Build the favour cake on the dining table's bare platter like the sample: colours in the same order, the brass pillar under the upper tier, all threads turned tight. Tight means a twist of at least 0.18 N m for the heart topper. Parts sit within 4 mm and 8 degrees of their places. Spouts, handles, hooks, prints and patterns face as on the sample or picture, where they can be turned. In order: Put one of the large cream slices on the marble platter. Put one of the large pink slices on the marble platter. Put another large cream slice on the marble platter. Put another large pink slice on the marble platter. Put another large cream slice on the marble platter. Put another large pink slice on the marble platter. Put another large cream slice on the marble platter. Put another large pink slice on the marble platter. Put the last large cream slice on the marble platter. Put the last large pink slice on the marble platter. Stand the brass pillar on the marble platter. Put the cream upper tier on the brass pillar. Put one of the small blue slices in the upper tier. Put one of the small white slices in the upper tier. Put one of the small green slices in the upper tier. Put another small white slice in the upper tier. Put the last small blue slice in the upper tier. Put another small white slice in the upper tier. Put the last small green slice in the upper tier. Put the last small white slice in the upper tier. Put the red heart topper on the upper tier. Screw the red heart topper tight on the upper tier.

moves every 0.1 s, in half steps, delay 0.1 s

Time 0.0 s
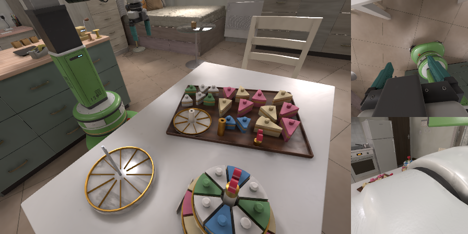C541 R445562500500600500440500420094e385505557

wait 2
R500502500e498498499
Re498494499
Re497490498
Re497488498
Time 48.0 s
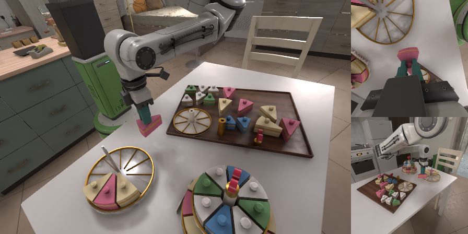C541 R462587349500600500448500586016e531523394

R402500442499518502500
R406500438497518501500
R409498435498518499500
R419498427500518500500
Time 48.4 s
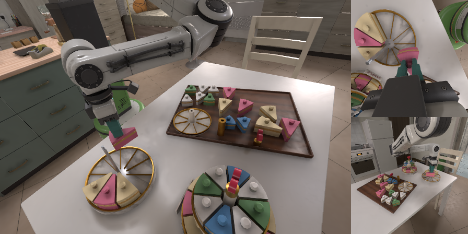C541 R439587335500600500461500592016e512526367

R430500418499518502500
R454504417499514502500e441484447
R476510424497512501500
R492516447497508501500
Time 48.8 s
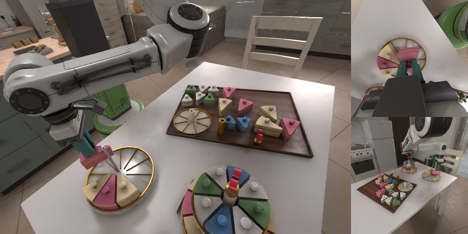C541 R426588321500600501471499596016e500524357

R497518472
R500512488
R502504497500502500500
hold
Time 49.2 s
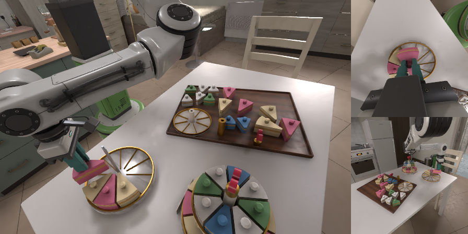C541 R425591313500600500475500597016e496524354

R502498501500500500500
R500502500
R500512500
R500526500
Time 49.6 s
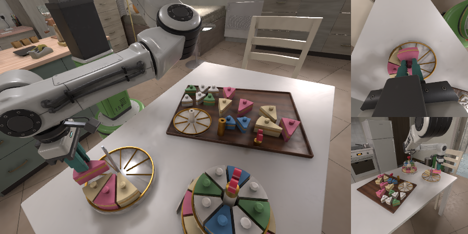C541 R425592313500600500475500597016e496525354

R499536502
R499542502
R502538501
R500530500
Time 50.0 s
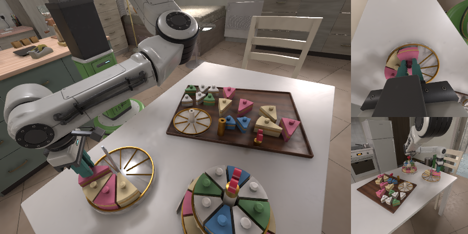C541 R425599313500600500475500597016e495528355

R500518500
R500510500500500500510
hold
hold
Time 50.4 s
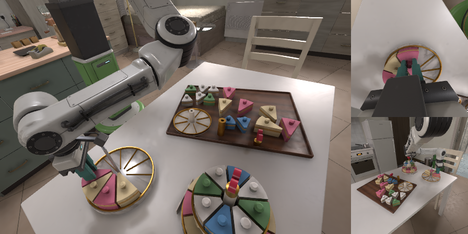C541 R425603313500600500475500597016e494530356

hold
hold
hold
R499488502
R499474502e506482492
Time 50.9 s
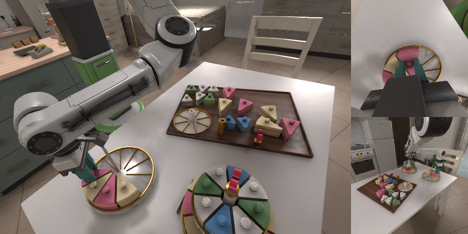C541 R425603313500600500475500597026e494530356

R500452500
R500432500
R500412500
R506402502500500500508
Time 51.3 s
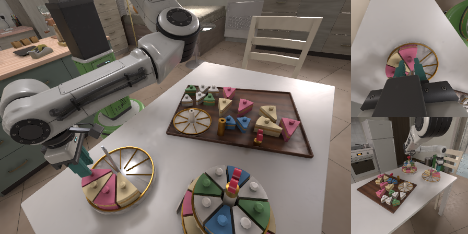C541 R425591313500600500475500597026e497523354

R530410513500494500500e537458503
R558430524501486498500e557468523
R583460533501480498500e573482546
R596486537500478500500
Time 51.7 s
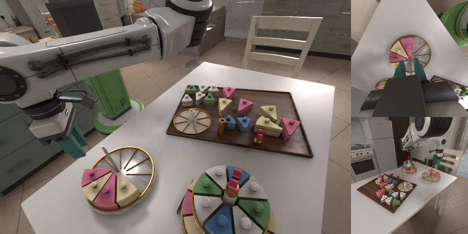C541 R433574316500600499469501595028e508517358

R601504540502476501500
R601512540502476501500
R601514540501476498500
R600514542501476498500e560502587
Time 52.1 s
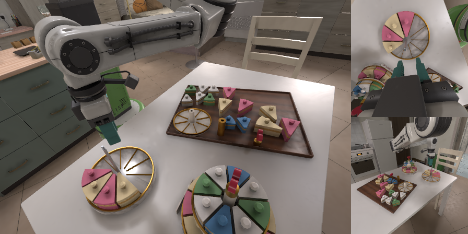C541 R452575324500600500455500589034e520518371

R598516541500478500500e555498591
R601516540500478500500
R602514538500476500500
R601514540501476498500
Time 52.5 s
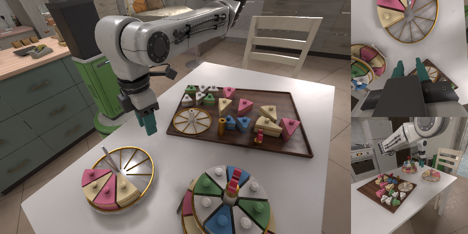C541 R474578332500600499440500580034e532519391

R599514539501476498500
R599514539500476500500
R601516540500476500500e518492586
R601516540500476500500
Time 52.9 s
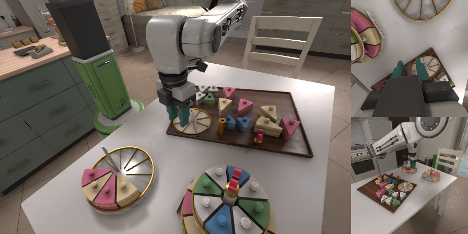C541 R495581341500600500427500568034e538519411

R601514540500478500500
R601514540500478500500
R601514540501476498500
R599514539501476498500
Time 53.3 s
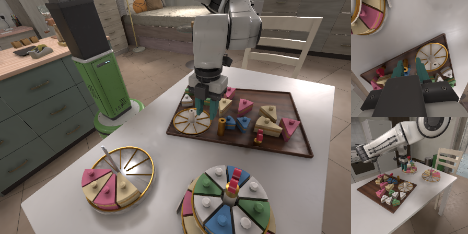C541 R516585349500600500416500555034e540518428

R599514539500476500500e499492549
R601514540500476500500e497492544
R601514540500476500500e496494538
R599514539500478500500
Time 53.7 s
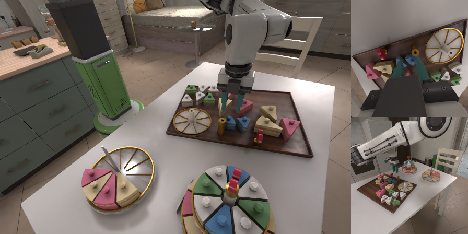C541 R541588359500600500407500537034e539517441

R599514539499478497500
R599516539499476497500
R599518539500476500500
R597518538500478500500
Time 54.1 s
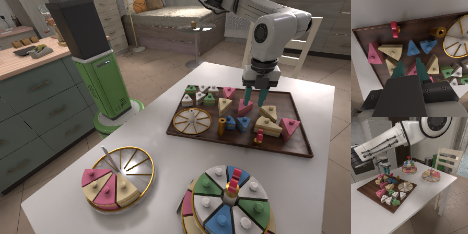C541 R562592367500600500402500520034e538518445

R585520535501480498500e502498494
R568522528501484498500e502498489
R546520518498490499500
R525518509498494499500
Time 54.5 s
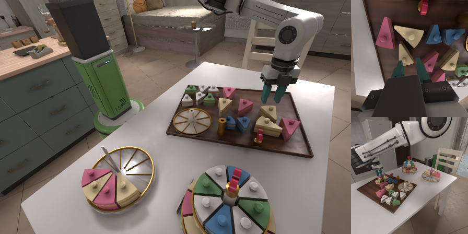C541 R579596374500600500400500507034e538518443

R509510504
hold
hold
R500514500
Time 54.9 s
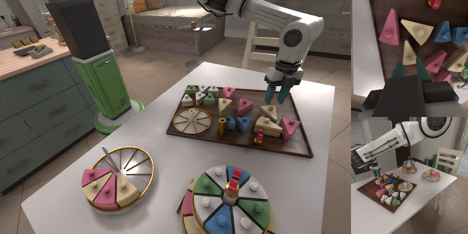C541 R581598375500600500400500505034e538519442

R500528500
R498536499
R498532499500500500479
R500524500
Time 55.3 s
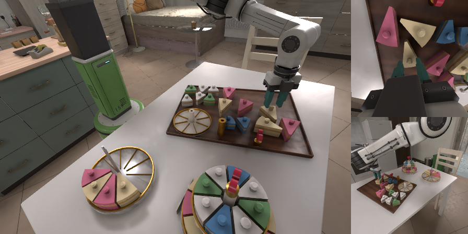C541 R581603374500600500400500505034e537521441

R500514500
hold
hold
hold
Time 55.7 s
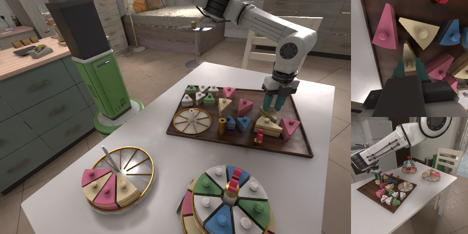C541 R581607374500600500400500505024e536523440

hold
R500498500500500500495
hold
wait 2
R500488500
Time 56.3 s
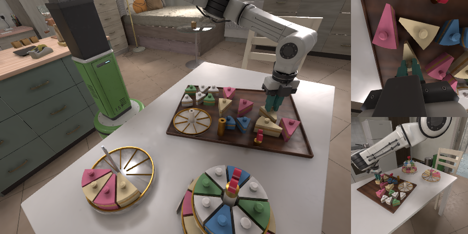C541 R581607374500600500400500505016e536523440

R500474500
R500452500
R496432499e513462516
R477418495500494500500
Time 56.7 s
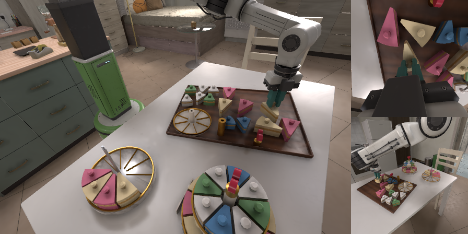C541 R581599374500600500400500505016e537521441

R454418489500490500500
R426440482502484501500
R406464479502480501500
R394484476502478501500e495506511
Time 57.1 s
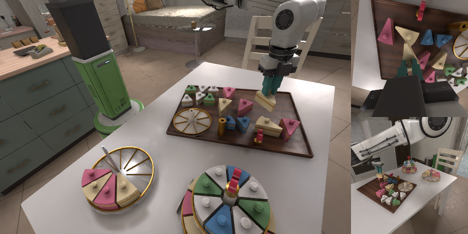C541 R569585372501600500400501496016e538514447

R392496474499476502500e495512504
R392502474499476502500
R392502474501476503500
R391502473502476501500
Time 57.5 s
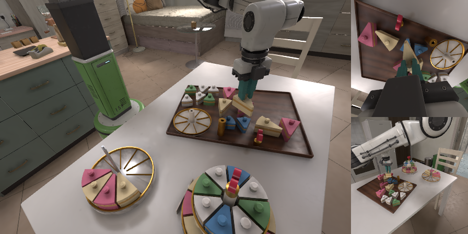C541 R547584366500600500402500479016e537517449

R392502474500476500500
R392502474500476500500
R392502474499476502500e493530464
R392504474500476500500
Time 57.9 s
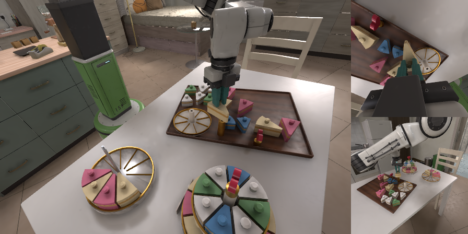C541 R524584361501600500407501462016e535524444

R392502474500476500500
R392502474502476501500
R394502476501478503500
R394502476499478502500e487524432
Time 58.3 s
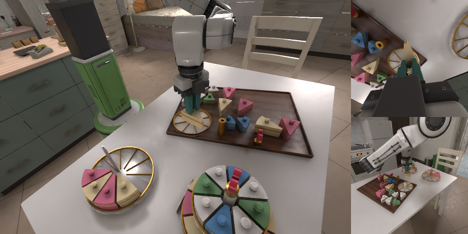C541 R501585355500600500415500447016e533531433

R392502474500476500500e492512421
R392502474500476500500e490506410
R392502474500476500500e483504405
R392502474500476500500e481498399
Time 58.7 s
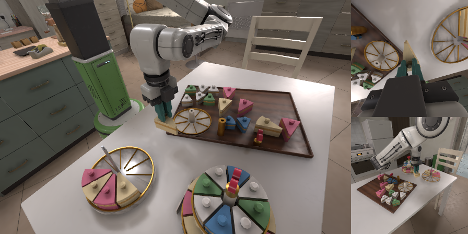C541 R478586350500600500426500433016e530536416

R392502474499476502500e468504400
R394502476499476502500e462502398
R393502473499476502500e451504400
R394502468500476500500e444496396
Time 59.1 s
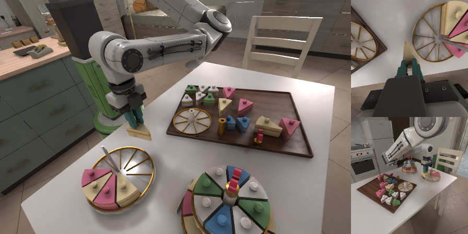C541 R455586345500600500438500421016e524536395

R397502463500476500500e432502403
R405502452499476502500e424510416
R415502439499476502500e422514429
R436506434499480502500e432508443
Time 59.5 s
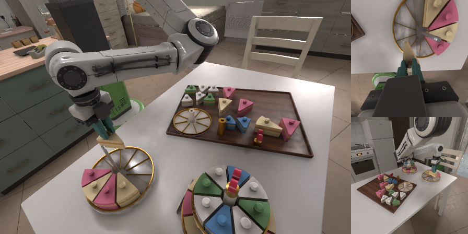C541 R434587336500600500453500412016e510537374

R457512438499484502500e448502459
R479516455499490502500
R492518476498494499500
R498512492
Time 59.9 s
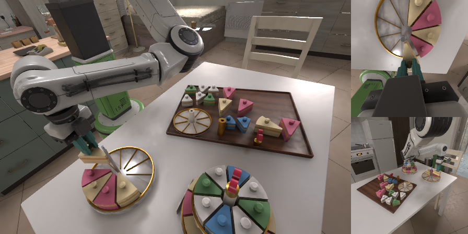C541 R425590325500600500463500407016e498538365

R499504497500500500500
hold
hold
R500512500
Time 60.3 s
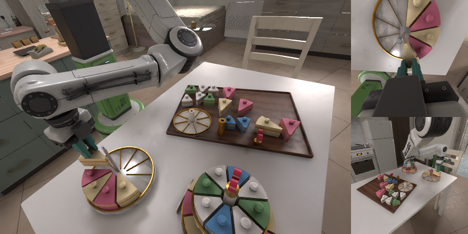C541 R425591324500600500463500407016e497538364

R502526501
R502538501
R503542499
R501538498
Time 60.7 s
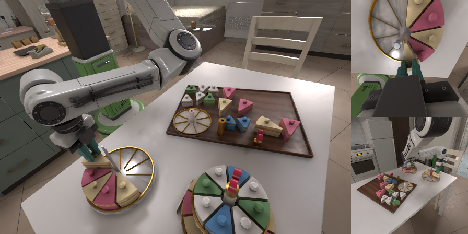C541 R426597324500600500463500407016e497540366

R500528500
R500518500
R500508500500500500510
R500504500
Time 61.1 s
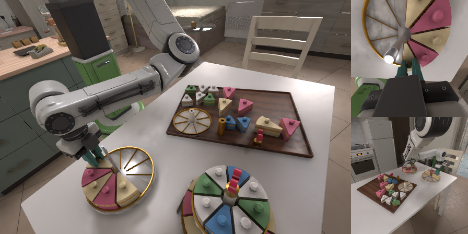C541 R426603324500600500463500407016e496543368

hold
hold
hold
hold
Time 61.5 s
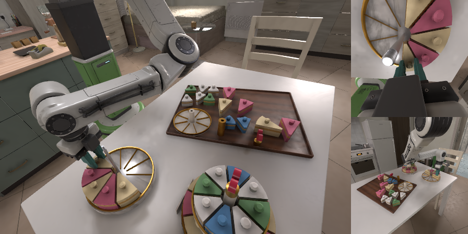C541 R426603324500600500463500407026e496543368

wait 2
R500488500e504490493
R501472503
R506450506500502500500
R515436510500506500500
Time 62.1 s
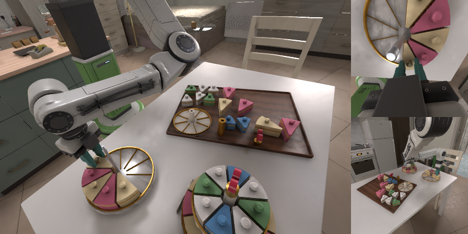C541 R426599324500600500463500407026e497541367

R542440530500514500500e548474515
R568454550500524500508e572474540
R584474562500530500500e584478562
R589490566500532500500e582480576
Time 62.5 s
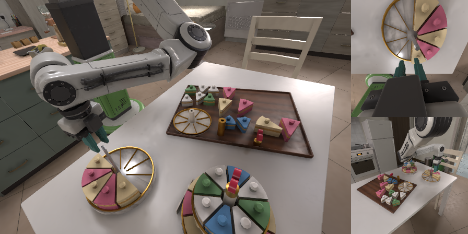C541 R434588330500600500454500411026e506537371

R592500568501532498500e581478584
R592504568501532498500e578472589
R592506568503532499500e573464593
R590506567502532501500e567458599
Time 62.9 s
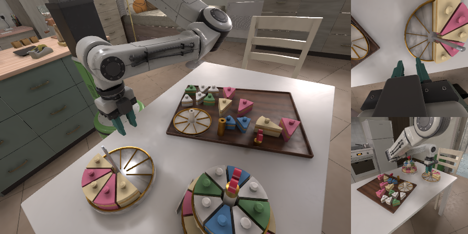C541 R453588344500600499434500425034e523532388

R590506567500532500500e560452605
R590506567500532500500e552448606
R590506567501532498500e545442606
R591506565501532498500e537438608
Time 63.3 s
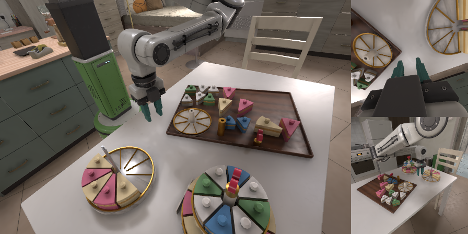C541 R475589360500600499417500445034e539519416

R591506565500532500500e527434609
R590506567502532501500
R590504567502532501500
R590504567500532500500
